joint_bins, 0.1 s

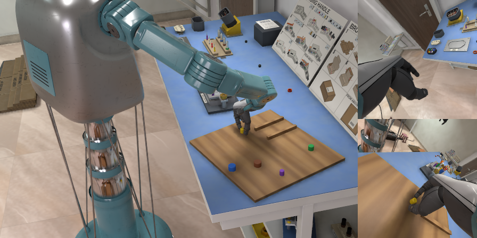R joints 20 74 -49 86 120 -52 -92, 336 -413 26, 0 0 -100, 26 97 0, 13, tips 15 27 125, 15 66 126, 6 43 74. L joints 72 101 -76 123 57 -62 64, 378 498 248, 0 0 -100, -87 -50 0, 26, tips 15 -18 124, 15 -75 125, 7 -43 74. Torso joints 423. Base. Camera -668 -1409 949, 51 69 -52, 77 -63 -8

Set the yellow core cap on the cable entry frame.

128 128 128 128 128 128 128 25 128 131 128 128 125 128 128 128 128 128 128 128 128 128 128 128 70 128 128 128 128 128 128 128 128 128 128 128 128 128
